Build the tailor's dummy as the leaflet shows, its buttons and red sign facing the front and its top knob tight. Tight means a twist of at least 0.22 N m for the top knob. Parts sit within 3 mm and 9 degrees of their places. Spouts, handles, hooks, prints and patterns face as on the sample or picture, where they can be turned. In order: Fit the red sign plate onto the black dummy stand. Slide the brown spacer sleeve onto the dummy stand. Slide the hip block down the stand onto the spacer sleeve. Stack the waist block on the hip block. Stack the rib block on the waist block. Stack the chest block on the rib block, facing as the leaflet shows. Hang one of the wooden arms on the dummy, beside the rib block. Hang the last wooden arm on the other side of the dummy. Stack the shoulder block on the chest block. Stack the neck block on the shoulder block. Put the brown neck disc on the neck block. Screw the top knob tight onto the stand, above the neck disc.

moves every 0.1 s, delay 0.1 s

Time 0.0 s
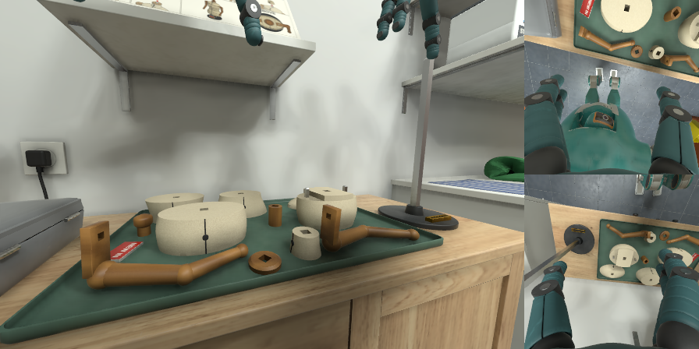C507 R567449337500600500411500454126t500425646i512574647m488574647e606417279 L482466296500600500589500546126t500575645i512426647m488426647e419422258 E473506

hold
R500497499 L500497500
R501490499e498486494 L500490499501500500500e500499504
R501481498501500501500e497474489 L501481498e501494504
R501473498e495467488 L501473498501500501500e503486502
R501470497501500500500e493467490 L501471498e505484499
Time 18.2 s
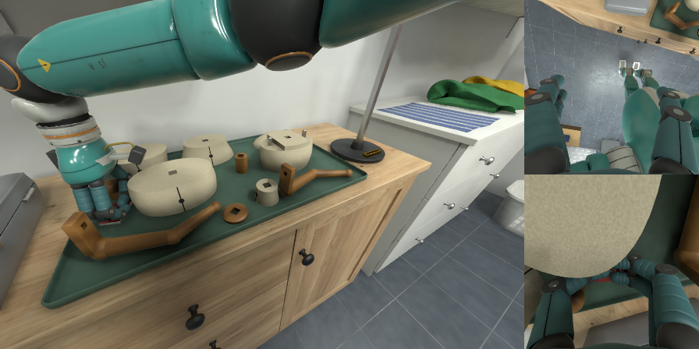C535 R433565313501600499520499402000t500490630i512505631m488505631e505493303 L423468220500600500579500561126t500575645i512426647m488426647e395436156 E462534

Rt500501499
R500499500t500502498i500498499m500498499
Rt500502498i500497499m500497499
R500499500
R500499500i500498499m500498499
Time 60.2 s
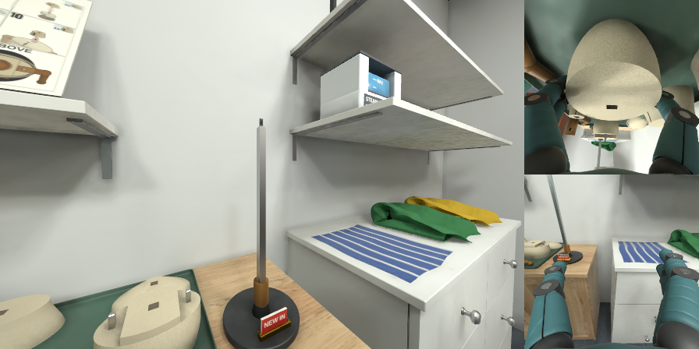C502 R597534293453504588588491547126t500425646i512574647m488574647e629508170 L379567283541588524448500586108t500565646i512439647m488439647e368473209 E488502

L519473502
L528469502
L536468503
L540467503
L542467503
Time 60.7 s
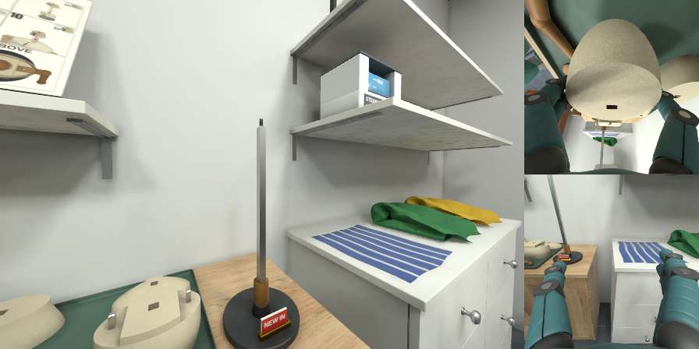C502 R597533293453504588588491547126t500425646i512574647m488574647e629508170 L391553284541588525448500585108t500565646i512439647m488439647e368465204 E488502

L542467504
L541466505
L540464506
L538463507e505487511
L537461509500501500500
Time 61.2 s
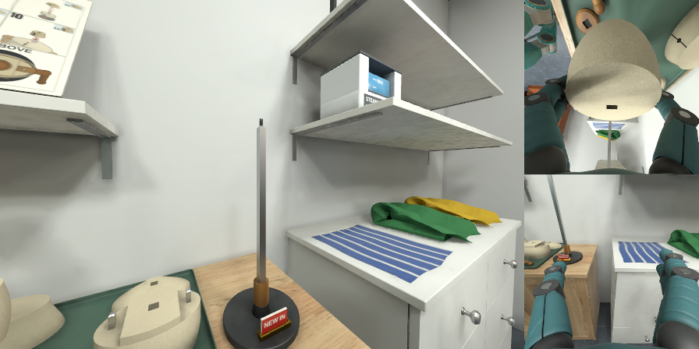C502 R597534293453504588588491547126t500425646i512574647m488574647e629508170 L413535287541588525448500585108t500565646i512439647m488439647e370460204 E488502

L536460510
L535459510
L535460509
L535460510
L535461512500501499500
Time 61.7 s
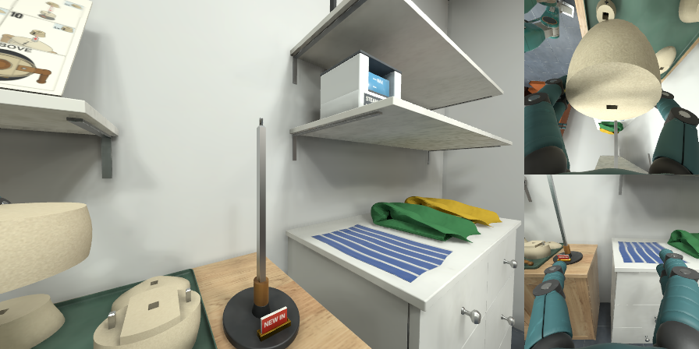C502 R597533293453504588588491547126t500425646i512574647m488574647e629508170 L432513292540588524449500586108t500564646i512439647m488439647e373452212 E488502

L534461514
L533461516e516482525
L533461518e520480527
L532462521
L532463522
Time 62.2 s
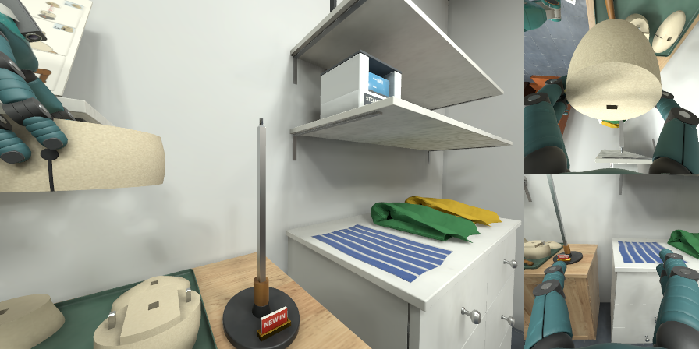C502 R597533293453504588588491547126t500425646i512574647m488574647e629508170 L450492300541588524449500586108t500564646i512439647m488439647e381444226 E488502

L532462523
L532462522
L532462522
L532463523
L532466525
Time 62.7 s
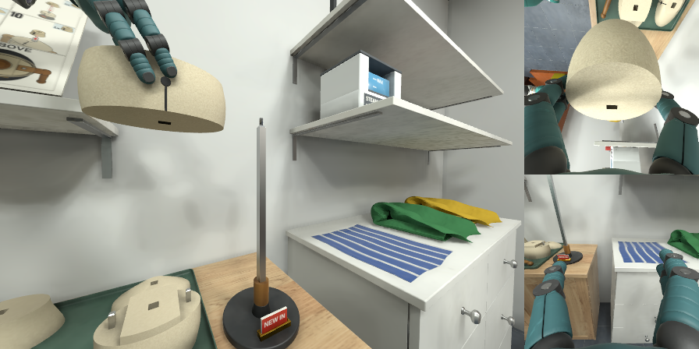C502 R597533293453504588588491547126t500425646i512574647m488574647e629508170 L469470313541588524450500586108t500564646i512439647m488439647e400434244 E488502

L533471527
L534480530
L534487534
L533494536
L532498536
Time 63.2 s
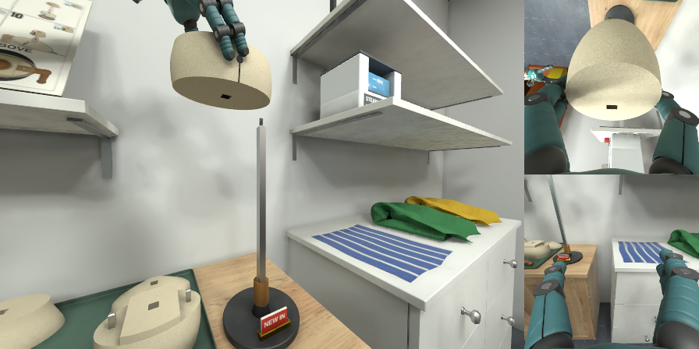C502 R597533293453504588588491547126t500425646i512574647m488574647e629508170 L485459328541588523450500586108t500564646i512439647m488439647e419431256 E488502

L526501530
L519503522
L510503512
L503503505
R500500500 L500501502
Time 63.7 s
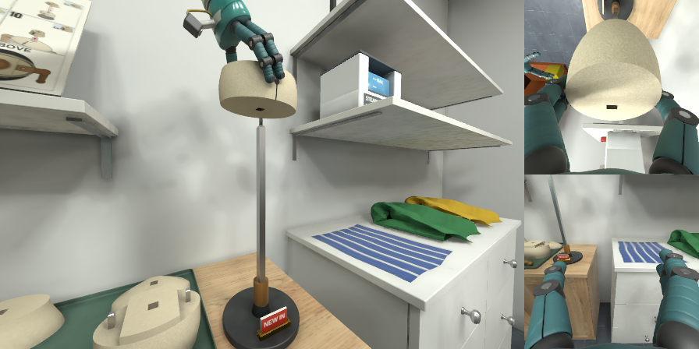C502 R597533292453504588588491547126t500425646i512574647m488574647e629508170 L498460341541588524450500586108t500564646i512439647m488439647e441435265 E488502

hold
L500500500
hold
L499500500
L499501500500501499500
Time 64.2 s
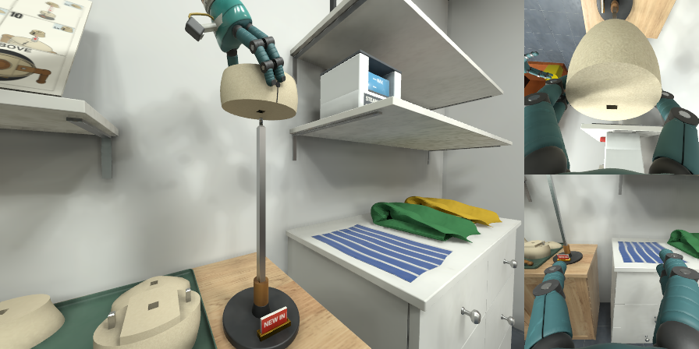C502 R597533293453504588588491547126t500425646i512574647m488574647e629508170 L498460342541588524449500586108t500564646i512439647m488439647e441435265 E488502

L499502501
L500505501500501499500
L500507501
L499510501500501500500
L499511501
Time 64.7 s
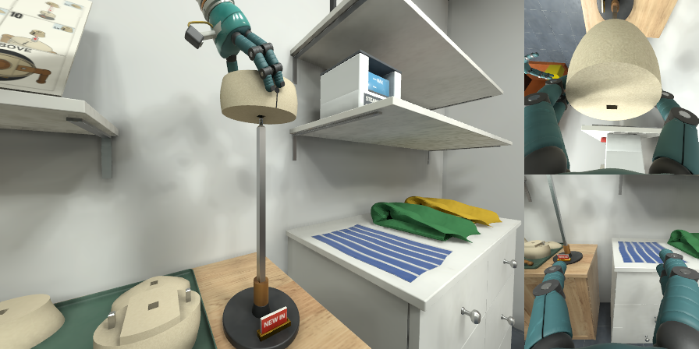C502 R597533293453504588588491547126t500425646i512574647m488574647e629508170 L498463342542587524451500587108t500564646i512439647m488439647e440436266 E488502

L500512500
L500513500
L500516500
L500521500
L499529500e487507501
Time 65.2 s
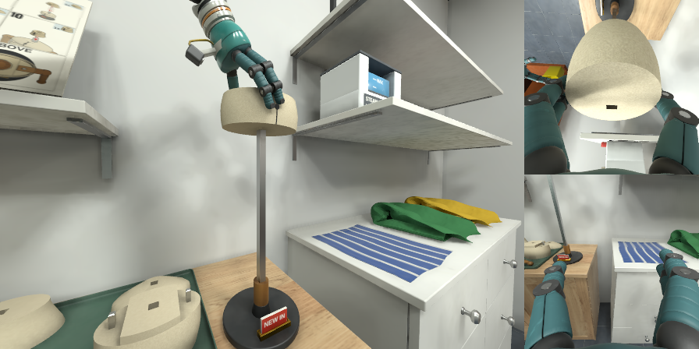C502 R597533293453504588588491547126t500425646i512574647m488574647e629508170 L498471342542588523451500587108t500564646i512439647m488439647e436439266 E488502

L499536501e486509501
L499543501
L499548501
L499549501
L499549501
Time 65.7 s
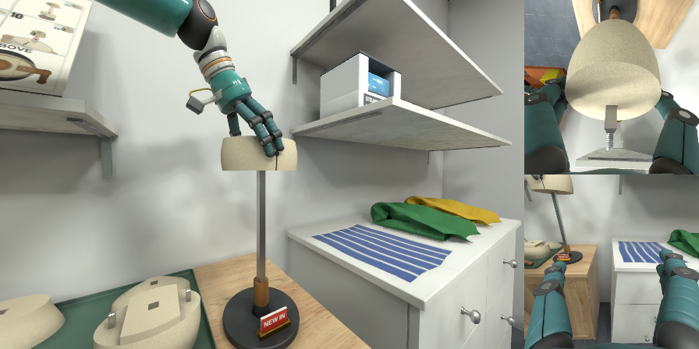C502 R597533293453504588588491547126t500425646i512574647m488574647e629508170 L498493342542588523451500587108t500564646i512439647m488439646e429445268 E488502

L499549501
L499549501
L499550501
L499550502
L499549502
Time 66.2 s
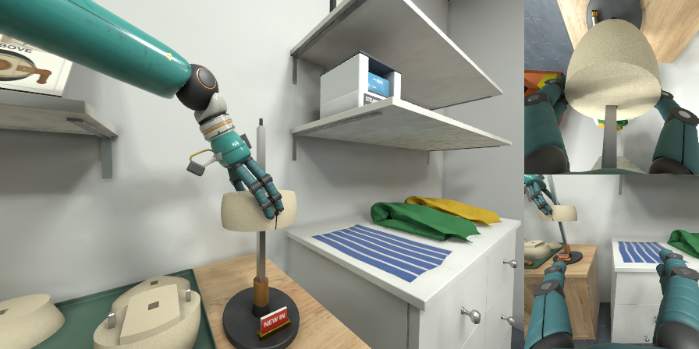C502 R597533293453504588588491547126t500425646i512574647m488574647e629508170 L498520342543587523452500587108t500564646i512439647m488439646e425457271 E488502

L499549502
L499547502
L499542502
L499531502
L499521502
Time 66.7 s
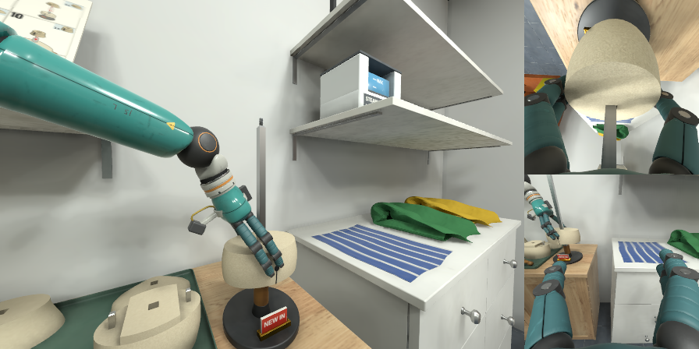C502 R597533293453504588588491547126t500425646i512574647m488574647e629508170 L498544342543587523452501588108t500564646i512439647m488439646e426471274 E488502

L499512502
L499505502
hold
L499501502
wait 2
Lt500480502i500515502m500516502
Lt500500501i500500501m500500501
L499500502t500502500i500499500m500499500
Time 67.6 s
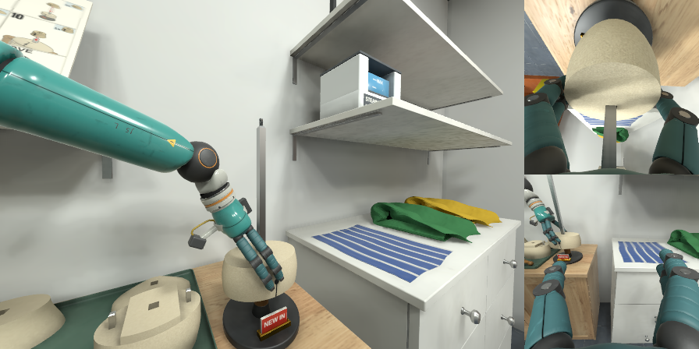C502 R597533293453504588588491547126t500425646i512574647m488574647e629508170 L498549342543587523452500588108t500564646i512438646m488438646e426474274 E488502

L499500501t500503500i500498500m500498500
Lt500504500i500498500m500498500
Lt500507499i500494500m500494500
Lt500505499i500494500
Lt500502500i500497501
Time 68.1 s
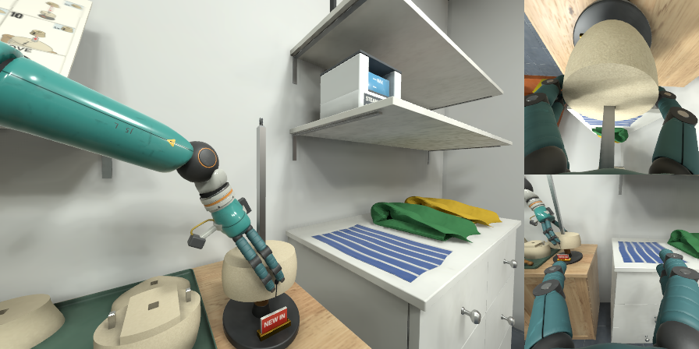C502 R597533293453504588588491547126t500425646i512574647m488574647e629508170 L497549342543587523451500587119t500569646i512433646m488433646e426474274 E488502

Lm500500501
Li500502500e497507499
Li500501500e494517499
Lm500501500e493523498
Le494525497
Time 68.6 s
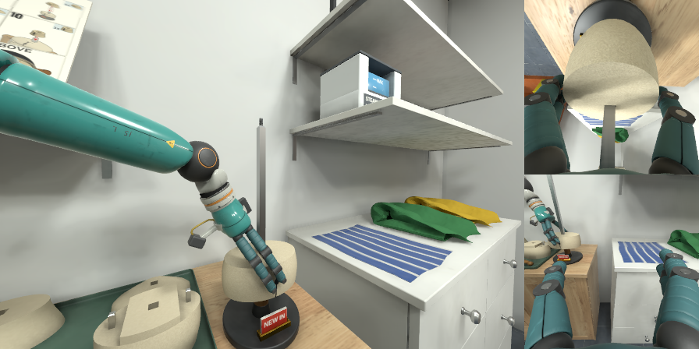C502 R597533293453504588588491547126t500425646i512574647m488574647e629508170 L498548342543587523452501587124t500571646i512430647m488430647e424480274 E488502

Le496525497
L500501500e498526497
Le499526497
Le501526496
Le503527496
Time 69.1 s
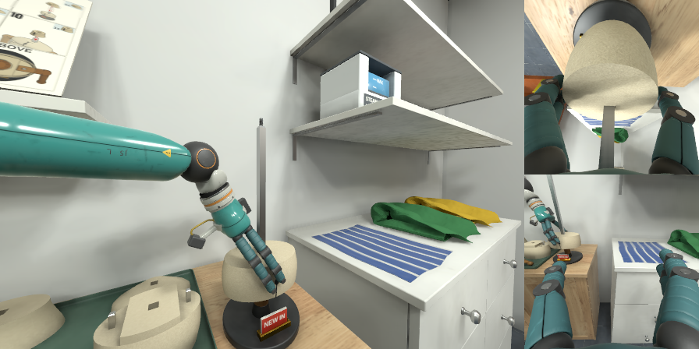C502 R597533293453504588588491547126t500425646i512574647m488574647e629508170 L498548342543587523452501587124t500571646i512430647m488430647e423491272 E488502

Le505526495
L500501500e506523495
Le504513497
hold
L500500500
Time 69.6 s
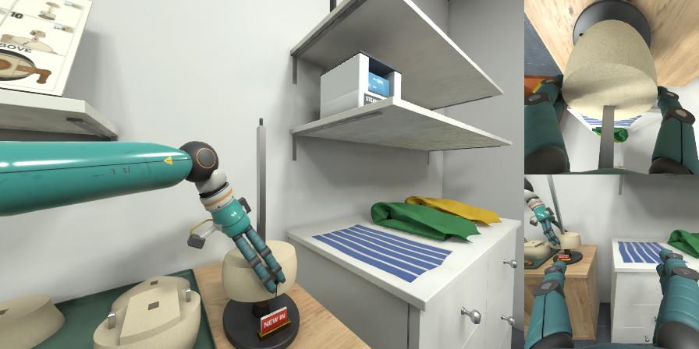C502 R597533293453504588588491547126t500425646i512574647m488574647e629508170 L498548342543587523452501587124t500571646i512430647m488430647e426503270 E488502

hold
hold
L498498499501500500500
L496495497
L491490494
L486486491
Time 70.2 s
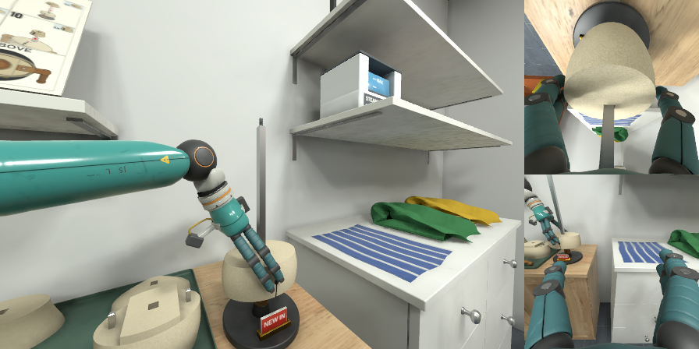C502 R597533293453504588588491547126t500425646i512574647m488574647e629508170 L497547342543587524452500587124t500571646i512430647m488430647e424503270 E488502

L479483487
L472482484
L465488480
L461497476
L459506475
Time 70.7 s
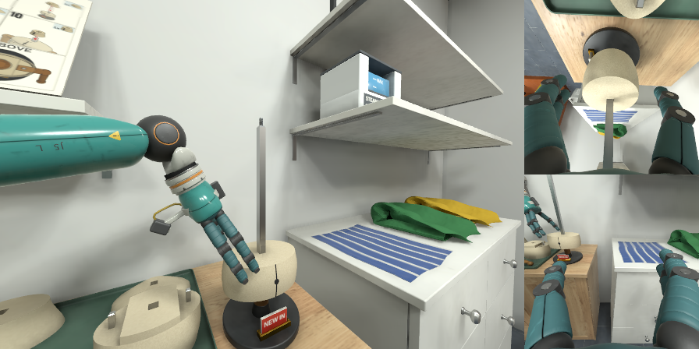C502 R597533293453504588588491547126t500425646i512574647m488574647e629508170 L484539334543587524451499587124t500571646i512430647m488430647e410501265 E488502

L457512475
L454514478500500501500
L451513482
L449511487
L447509491
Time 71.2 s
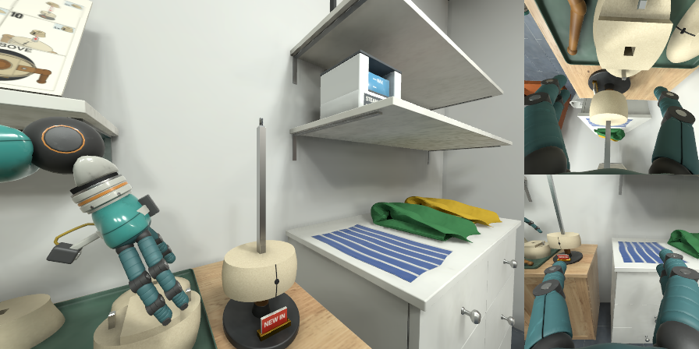C502 R597533293453504588588491547126t500425646i512574647m488574647e629508170 L460545322542587525451499587124t500571646i512430647m488430647e390504248 E488502

L447508495
L446507499499499500500
L446506502
L446505503
L445505503
